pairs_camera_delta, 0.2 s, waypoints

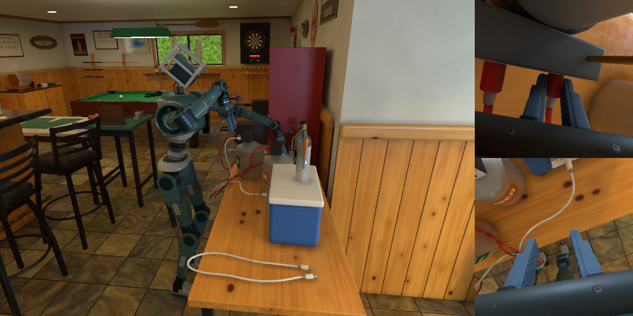R -24 -151 1456, 30 92 26, -28 35 -90, 40. L 326 -27 1947, 34 94 -6, -12 -3 -99, 17. Base. Camera 1605, -1 -93 -36

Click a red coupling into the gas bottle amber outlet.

R: position x=-1 y=+0 z=+0 rotation rx=+0.0 ry=+0.0 rz=-0.1 | L: position x=-4 y=+1 z=+0 rotation rx=-0.1 ry=+0.5 rz=+0.5 grip=-17 | base forward=+0 left=+0 turn_left=+0.0
